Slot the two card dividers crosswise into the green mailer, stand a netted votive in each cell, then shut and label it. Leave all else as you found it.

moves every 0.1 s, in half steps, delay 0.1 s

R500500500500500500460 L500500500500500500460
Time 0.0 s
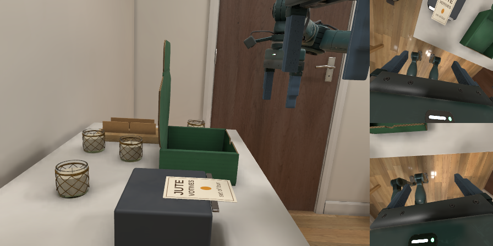C513 R558527419501600501484500599110e603482479 L538504334500600500484500599110e584460276

R488502483500500500460 L483506478498496504460
R469508459500500500460 L459516441497488510460
R457512445500500500460 L444524416496484515468
R455512441500498502460 L439526413496484517500
R467508458498498502460 L440522417496484517500
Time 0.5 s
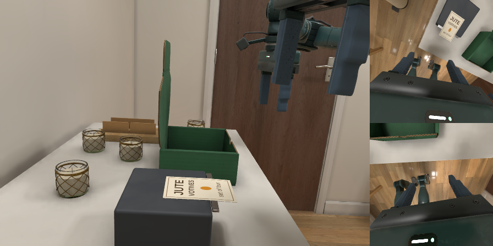C513 R551529410501600501484500599079e594480474 L529508320492600497475501597078e585462270

R486502482498500500460 L441522414494484517500
R498500496500500500465 L441522414494484517500
L442522416496484517500
L456516437497488512500
L483508472
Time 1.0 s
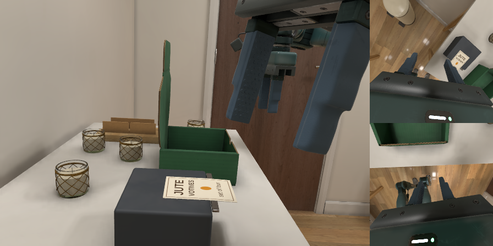C513 R548530406500600500483500599034e588479470 L513514297478597491460500592068e587466262

L498500496498498502500
hold
hold
B502498499
B507494496
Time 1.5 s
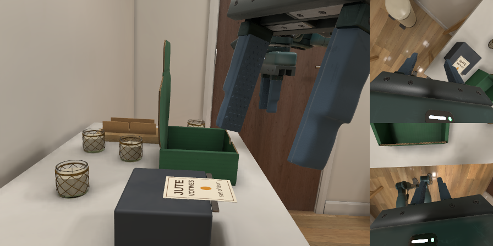C513 R548530406500600500483500599030e588479470 L511514295477597489459500591068e587467261

B514488493
B521482490
B527476487
B532472484
B535468482
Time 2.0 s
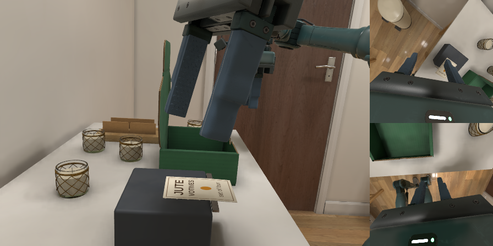C513 R537530420500600500487500599030e579479482 L495514311476597490463500593068e569467273

B538466480
B539465480
B539465480
B538466481
B536468481
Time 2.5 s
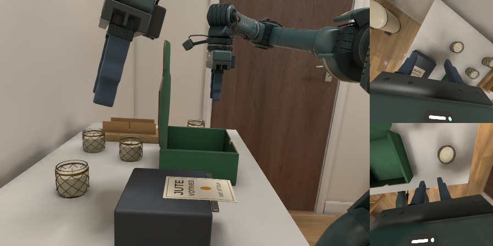C513 R518530445500600500495500600030e566479503 L468514339475597492470500595068e539467296

B532471483
B527476486
B522481489
B516486492
B509492496
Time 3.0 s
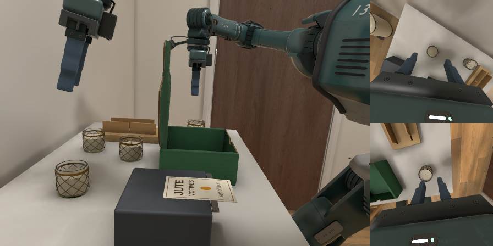C513 R507530461500600500500500600030e558479517 L452514358475597493475500597068e523467311

hold
hold
hold
hold
hold
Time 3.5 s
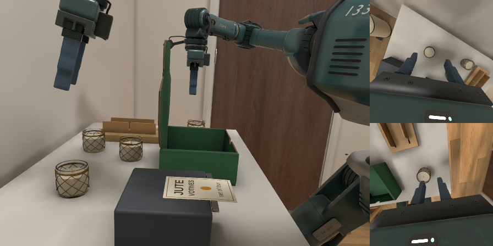C513 R506530463500600500500500600030e557479519 L451514360475597494475500597068e520467313

hold
R456508483 L500544502
R413518466 L501588506
R396524458 L497606504
R397522460 L498594504
R397520460500502502500e427502432 L502556504500502502500
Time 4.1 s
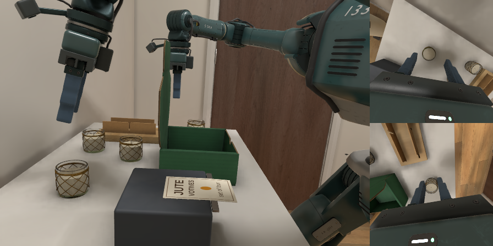C513 R491533457501600500500500600030e544479511 L451529361475597493475500597068e518474312

R397520460e431502426 L502518502
R397520460e436506419 L500500500
R405520463e444512418
R441514477e468510447
Re490504483
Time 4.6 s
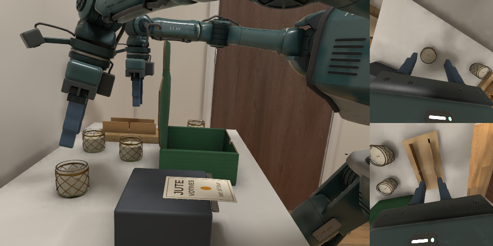C513 R464539446501600500501500600030e526481489 L451537361474596494476500597068e518477312

hold
hold
R499522478500500502496
R501544458
R502550464
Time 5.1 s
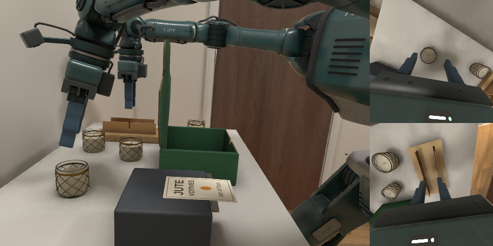C513 R462542443500600500501500600026e524482486 L451536361474596494476500597068e518477312

R502546484
R499542494
R500538498
R500524500
R500508502
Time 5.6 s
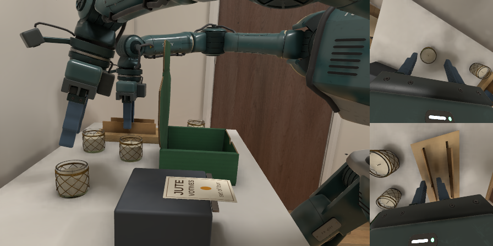C513 R462554438500600500501500600026e522488483 L451537361474596494476500597068e518477312

hold
R500498500498500500495
hold
R500500500
R500500500500500500495
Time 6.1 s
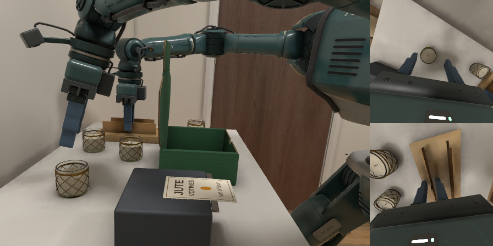C513 R462555438500600499501501600021e522489484 L451537361474596494476500597068e518477312

hold
R500500500500500500495
hold
R500500500500500500497
hold
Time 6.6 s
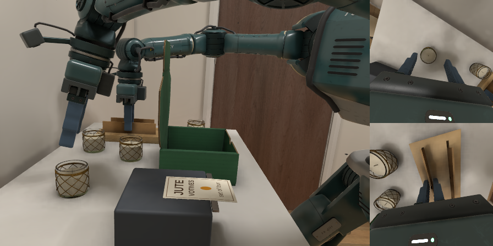C513 R462555438500600499501501600011e522489484 L451537361474596494476500597068e518477312

R500500500500500500497
hold
hold
hold
hold
R502458500500502500500
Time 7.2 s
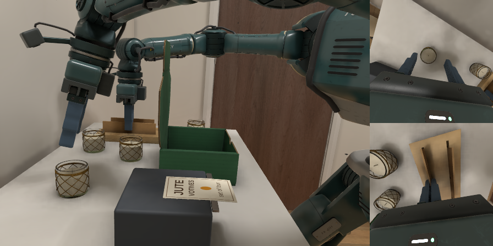C513 R462555438500600499501501600002e522489484 L451537361474596494476500597068e518477312

R508420499500504500500
R530418498500514500500
R554442500500526500500e522462536
R577460501500538500500
R593470499500546498500
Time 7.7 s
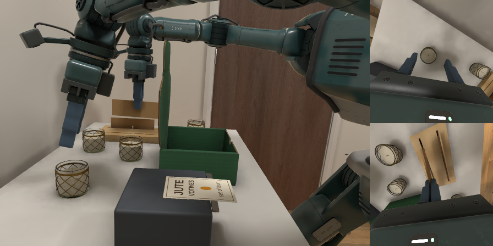C513 R470538438499600500516501599002e525480489 L451537361474596494476500597068e518477312

R598476496500548498500
R598478496500550498500
R596478497500550498500
R592480493500548498500
R578484481498548498500e518482514
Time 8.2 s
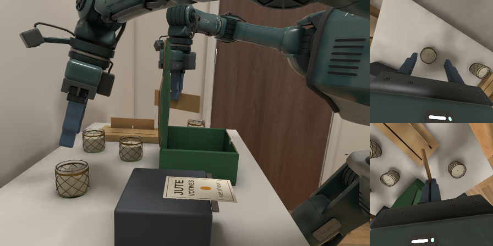C513 R497531437499600500558500581002e535476501 L451537361474596494476500597068e518477312

R563490468498548498500e504480498
R547498454500548498500
R529504440500548498500
R511510424500546500500
R498514414500546500500
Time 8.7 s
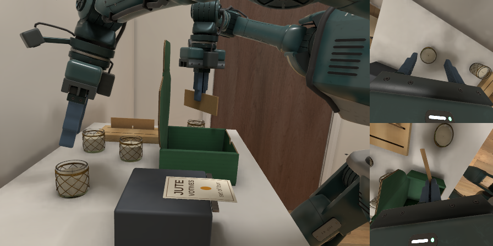C513 R510530425500600500588500547002e534471499 L451537361474596494476500597068e518477312

R489518407498546500500
R485520405498546500500e455496411
R484520403498546500500e463492406
R485518409498542500500e469500411
R489512445500526500500
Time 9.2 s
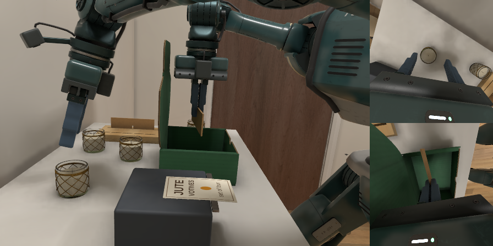C513 R507535399500600500600500506002e521469475 L451537361474596494476500597068e518477312

R496504482
hold
hold
hold
R507518505498500500500
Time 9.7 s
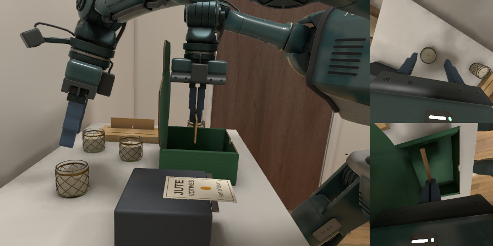C513 R507536394500600501600500498002e519470468 L451537361474596494476500597068e518477312

R511538511
R507556507
R500564502
R500560500
R498548500
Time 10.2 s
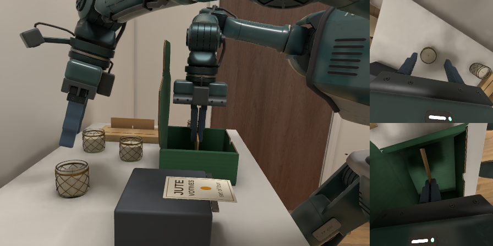C513 R508549395500600500600500498002e518476469 L451537361474596494476500597068e518477312

R498536500
R500526500
R500512500
hold
hold
R500500500
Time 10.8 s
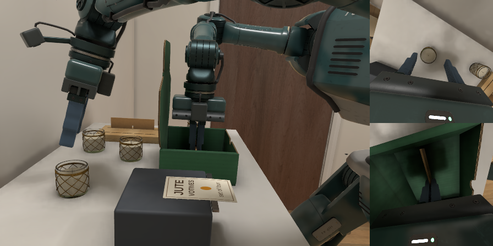C513 R508555396500600500600500498002e517480469 L451536361474596494476500597068e518477312

hold
hold
hold
R500500500500500500512
hold
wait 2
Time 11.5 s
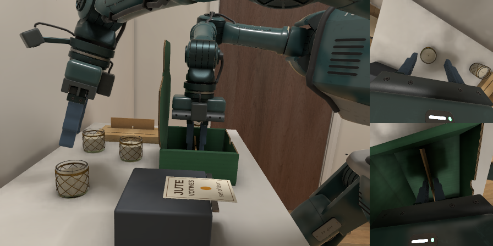C513 R508556396500600500600500498014e517480469 L451537361474596494476500597068e518477312

R500498500
R500466502
R502428504500498500516
R509422523500488502500
R516438548500476500500
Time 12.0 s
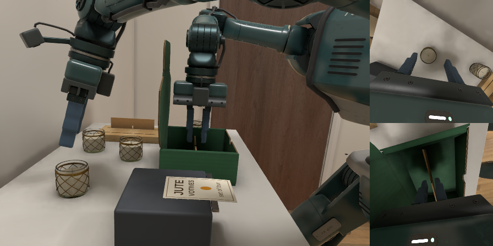C513 R508545396500600500600500500024e518476470 L451536361474596494476500597068e518477312

R521456574500464500500
R525470590502456500500
R524478596502454500500
R517482595502452498500e555500588
R504484586502452498500e553502574
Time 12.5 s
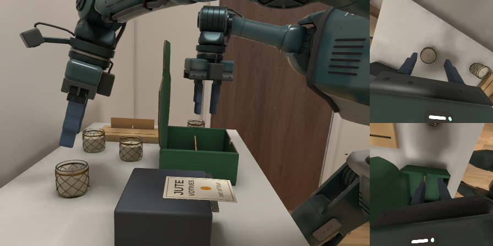C513 R514535419499600499593501537030e528472491 L451537361474596494476500597068e518477312

R489486576502452500500e548508561
R468490566502450500500e537508544
R446494557502450500500
R427498545502452500500
R414502537500452500500
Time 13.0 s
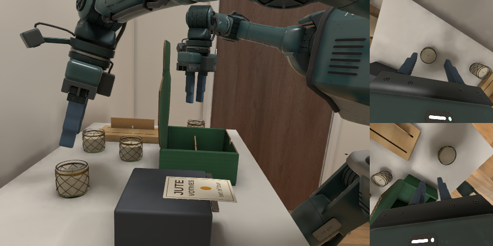C513 R505532438500600500566501575030e540474506 L451537361474596494476500597068e518477312

R411506531500452500500
R413508527502456502500
R406518525502454502500
R401530528500450502500
R405542528500452502500e465520462
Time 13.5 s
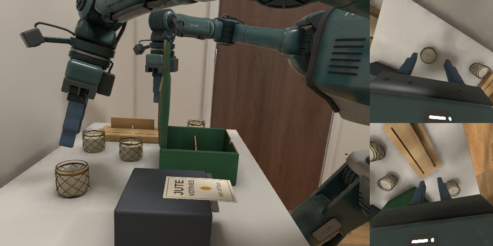C513 R480536446500600500528500596030e534478501 L451536361474596494476500597068e518477312

R414552522500456502500e465522458
R443540513500470502500
hold
hold
hold
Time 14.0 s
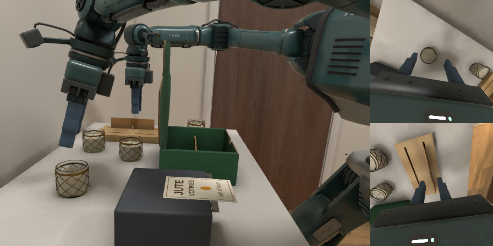C513 R465545450500600499501501600030e528483493 L451537361474596494476500597068e518477312

R508522499502500500496
R516542500
R512550501
R502542500
R500526498
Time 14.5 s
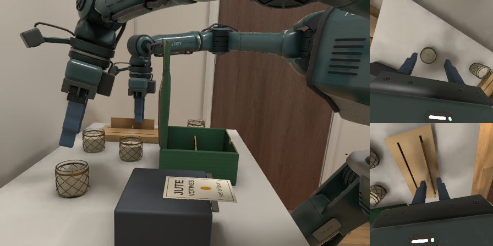C513 R468554450500600500501500600026e528487494 L451536361474596494476500597068e518477312

hold
hold
R500500500500500500495
hold
hold
R500500500500500500495
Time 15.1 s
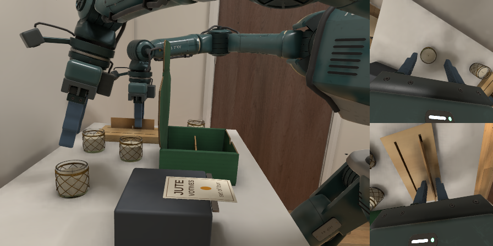C513 R467555450500600500501500600021e528487494 L451537361474596494476500597068e518477312

hold
R500500500500500500495
hold
R500500500500500500497
hold
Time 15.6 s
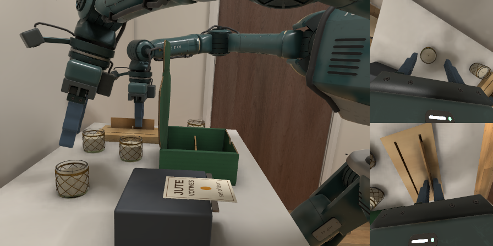C513 R467555450500600500501500600011e528487494 L451537361474596494476500597068e518477312

R500500500500500500497
hold
hold
hold
hold
R504456500
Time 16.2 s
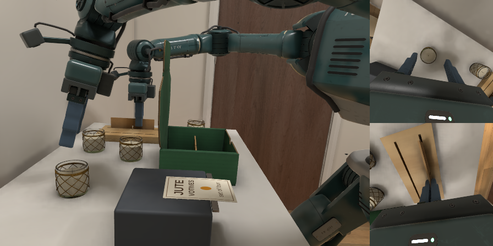C513 R467555450500600500501500600002e528487494 L451537361474596494476500597068e518477312

R512416499
R534418494
R559444491
R581464486
R595476483e539484542
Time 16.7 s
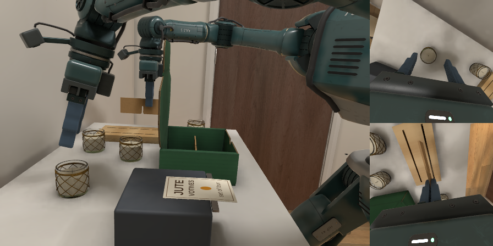C513 R477538449499600500501500600002e532481499 L451537361474596494476500597068e518477312

R601486482e537486536
R602490478e534490532
R602494474e529492527
R599498470
R583500456
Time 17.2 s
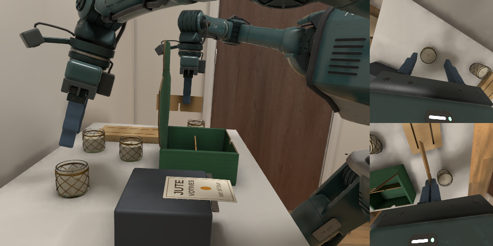C513 R507534442499600500501500600002e543477509 L451537361474596494476500597068e518477312

R561502438
R537502425
R519502419
R501500409e441486425
R492500400500502500500e441482412
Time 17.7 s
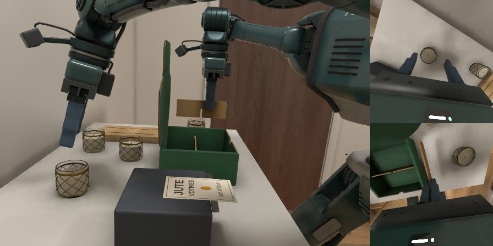C513 R517534424500600500501500600002e534475500 L451536361474596494476500597068e518477312

R490500397
R488502401
R490514415
R492526436
R496522466
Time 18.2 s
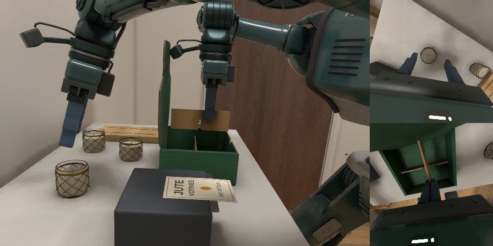C513 R514537398500600501502499600002e520473475 L451536361474596494476500597068e518477312

hold
R500500500
hold
R498502500
R494512499
R490524499
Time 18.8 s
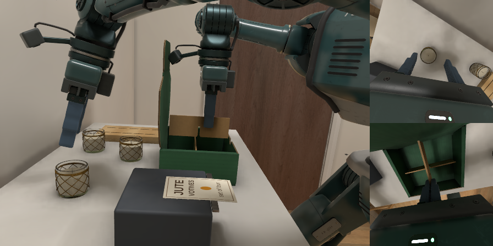C513 R514539395500600500502500600002e518475470 L451536361474596494476500597068e518477312

R492530499498500500500
R498532498
R500534500
R500536500
R498536500
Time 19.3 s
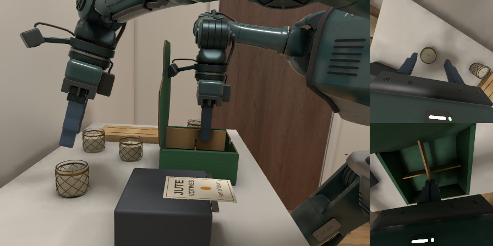C513 R513547395500600499502501600002e518480470 L451537361474596494476500597068e518477312

R500536500e497512494
R500532500
R500524500
R500514500
hold
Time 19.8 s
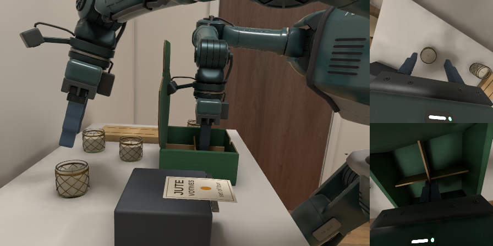C513 R513555395500600499502501600002e517483469 L451536361474596494476500597068e518477312

hold
R500500500
hold
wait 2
R500500500500500500512 L499522494500500500497
R500494500 L499546490
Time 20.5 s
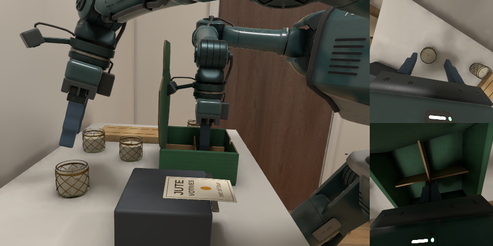C513 R513555395500600499502501600004e517483469 L451537361474596494476500597068e518477312

R500460502 L499552490
R501426510500500500540 L497546494
R500428532500500502540 L500542498
R497448559500500502540 L500538500500502498497
R496470583500500504536 L500522500
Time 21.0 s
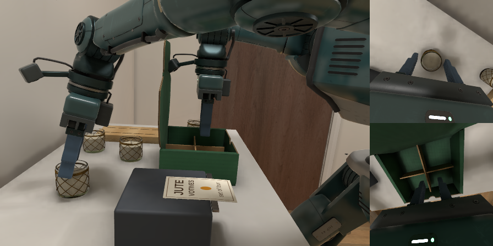C513 R512542400499600500502500600036e519477473 L451550359475597494476500597062e517483311

R496484599501500506500 L500506500500500500497
R496492605501500506500
R495492605500500504500e564498593 L500500500500500500497
R488490598500500504500e564498579
R480490589501500506500 L500500500500500500497
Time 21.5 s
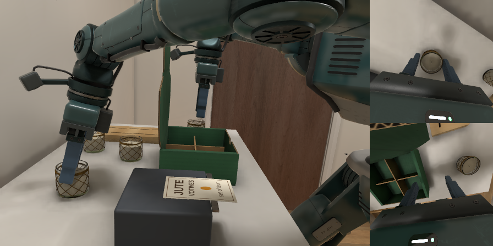C513 R510538428494600499502501600068e533475498 L451552359475597494477500597056e517485312

R467490575501500506500 L500500500
R451488560501502506500 L500500500500500500497
R433486542503502506500
R419486528503500506500
R407486513501500506500
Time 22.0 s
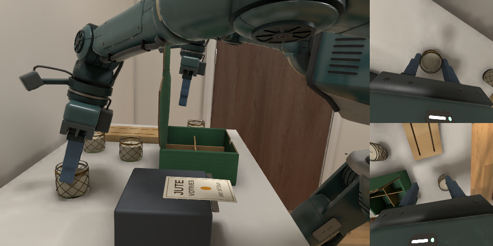C513 R497534444488599500503500600068e543477510 L451552360475597494477500597053e517484312

R400484502499500508500e466490466
R400488488501500508500e458488455
R404492475501500508500
R413498462501500508500
R419504449501500508500
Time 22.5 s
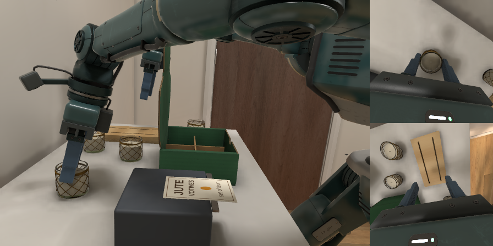C513 R470532442482598500503500600068e533476499 L451552360475597494477500597053e517485312

R426510434499500506500
R428514424499500506500
R432516418501500508500
R435518415501500508500
R447530426499500506500
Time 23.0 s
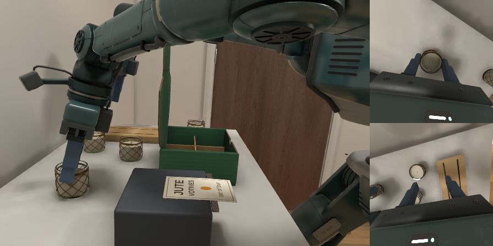C513 R449536421476597501502500600068e518479471 L451552360475597494477500597053e517485312

R459538442499500506500
R476526467
hold
hold
hold
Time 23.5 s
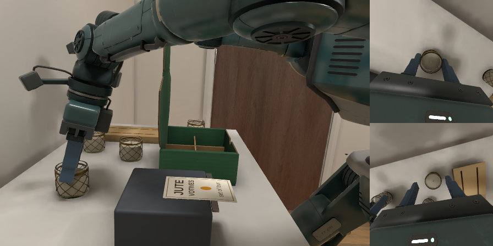C513 R443541413474597500502500600068e516483461 L451552360475597494477500597053e517485312

L502456498
L507414495
L528410485500502502500
L553434471500504500500
L576454461500506500500
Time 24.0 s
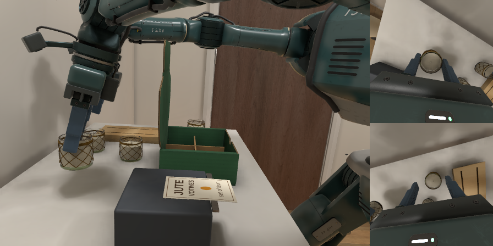C513 R443541413474597500502501600068e516483462 L455536357474596494478500598053e519478307

L592468459500508500500
L599480468500508498500e550484428
L598488480500508498500e545486442
L600496490500508500500e542492451
L601500500500506498500e536494461
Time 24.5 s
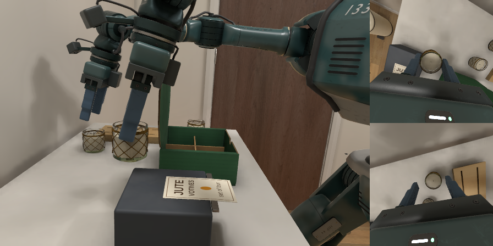C513 R443541413474597500502501600068e516482462 L480529349474596496485500599053e532472288

L589500518500506498500
L573500536500506498500
L551500556500506498500
L531500573500508500500
L513502589500508500500
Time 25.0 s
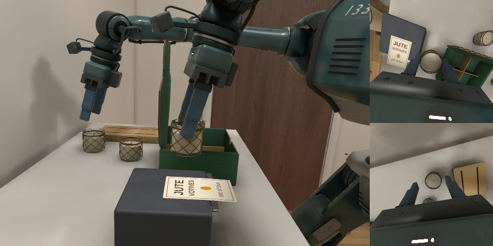C513 R443541413474597500502501600068e516482462 L501529361474596498492500600053e532470289

L502500598500506498500e446484589
L496500605502506498500e451486597
L495500609502508500500e457492598
L493500610500508500500
L493500606500506500500
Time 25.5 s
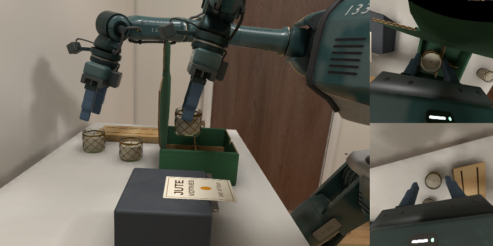C513 R443541413474597500502500600068e516482462 L500530387475597499498500600053e521467310

L495510593502506502500
L497518575502506502500
L497514543
L498504514
hold
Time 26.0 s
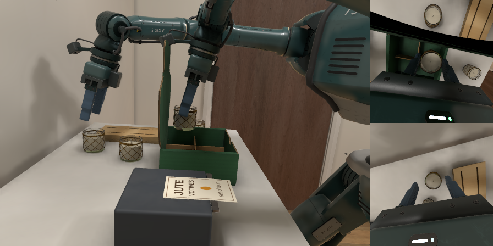C513 R443541413474597500502501600068e516482461 L499532406474597501502500600053e516469331

L500500498
hold
hold
L494514499
L488532499
L492548499
